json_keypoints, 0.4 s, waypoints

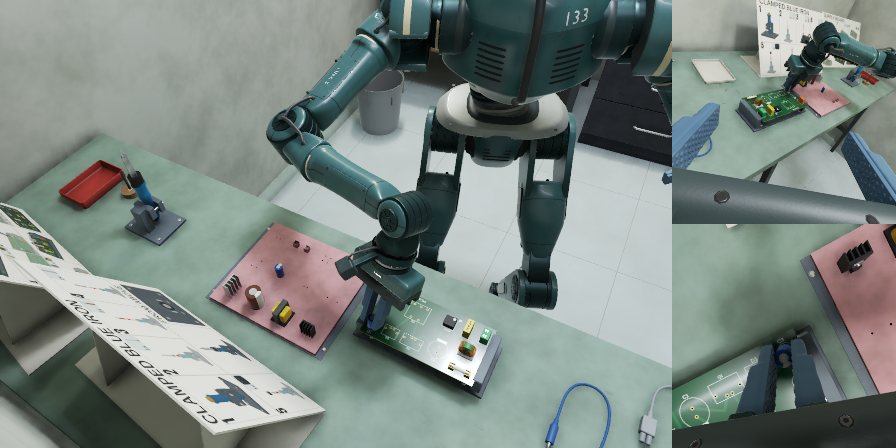R 549 -219 849, 27 -20 -94, -57 -82 1, 15. L 424 218 1039, 37 -90 -24, -91 -40 10, 110. Base. Camera 970 -136 1562, -64 -19 -74, -20 98 -8
{"right": {"points": [516.7, -194.3, 961.4, 559.3, -204.7, 848.4, 539.5, -233.1, 848.8]}, "left": {"points": [379.6, 326.2, 1067.8, 364.2, 192.5, 1045.4, 482.9, 244.0, 1033.0]}, "base": [0.0, 0.0, 0.000]}

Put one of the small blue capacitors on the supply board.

{"right": {"points": [516.6, -194.4, 957.8, 555.1, -210.7, 844.9, 543.7, -227.1, 845.1]}, "base": [-0.1, 0.0, 0.000]}
